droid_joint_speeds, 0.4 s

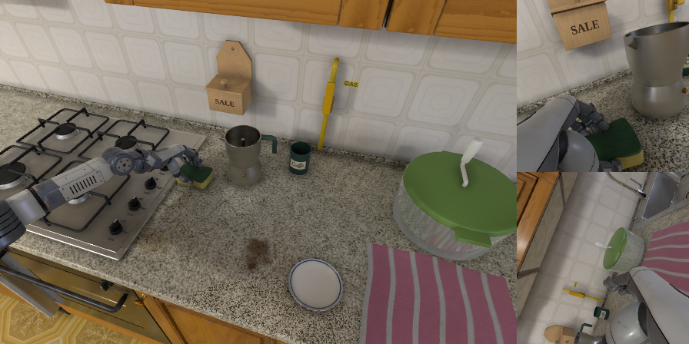R joints 25 36 -12 108 -94 38 -108, 515 -83 264, 12 98 17, 97 -8 -22, 96, tips 15 -12 123, 21 106 124, 4 106 125, -13 107 122, -28 104 102. L joints -3 64 8 70 74 -29 19, 482 563 31, 47 -18 -87, -73 -64 -26, 44, tips 17 -17 125, 21 -74 126, 4 -77 126, -13 -76 122, -28 -73 109. Torso joints 624. Camera 373 -79 649, 32 63 -71, 89 -46 -1

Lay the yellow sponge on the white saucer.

[0.00, 0.00, 0.00, 0.00, 0.00, 0.00, 0.00, 0.00, 0.000, 0.000, 0.000, 0.000, 0.000, 0.000, 0.000, 0.000, 0.000, 0.000, 0.000, 0.000, 0.000, 0.000, 0.000, -0.97, -0.15, 0.76, 0.78, -0.43, -0.10, 0.59, 0.70, 0.000, 0.000, 0.000, 0.000, 0.000, 0.000, 0.000, 0.000, 0.000, 0.001, -0.002, -0.001, 0.000, 0.000, 0.000, 0.000]
